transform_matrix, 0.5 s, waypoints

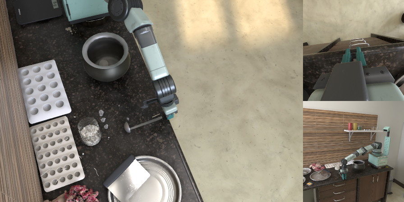R 662 157 20, 3 16 -99, 100 6 4, 20. Camera 1192 -155 1204, -45 19 -87, 34 94 4
matrix: -0.062 0.998 0.029 0.662 0.986 0.056 0.158 0.157 0.156 0.039 -0.987 0.020; gripper: 0.020

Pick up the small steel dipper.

matrix: -0.057 0.998 0.041 0.665 0.998 0.057 0.001 0.121 -0.001 0.041 -0.999 0.013
